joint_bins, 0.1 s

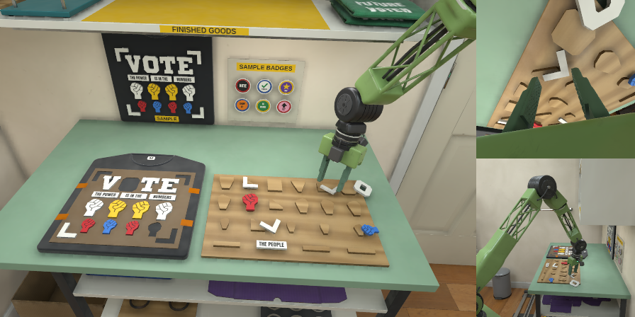R joints 12 37 112 22 35 64, 778 -104 37, 2 21 -98, -100 8 0, 51. Torso joints 557. Base. Camera 572 606 648, 48 -63 -61, -79 -62 2

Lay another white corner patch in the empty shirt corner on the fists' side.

128 129 128 128 127 128 125 128 128 128 128
